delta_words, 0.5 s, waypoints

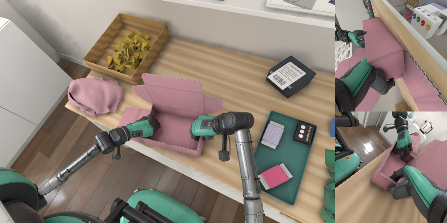R -11 731 247, -1 100 1, -95 -1 31, 3, tips 15 40 123, 22 58 124, 6 58 124, -10 43 56, -22 42 51. L -211 739 354, 20 46 86, -96 -6 26, 0, tips 16 -39 107, 19 -53 107, 6 -45 62, -10 -43 56, -22 -42 51. Base. Camera 776, -17 88 45, 98 19 0

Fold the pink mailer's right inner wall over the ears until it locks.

R left 1 down 22 tipnear 1 close 3t504534482i498484493m499484492r500499500l501499501 L left 1 down 7 away 1 tipaway 1t504479485i504518485r500500500l500500500 B500500500
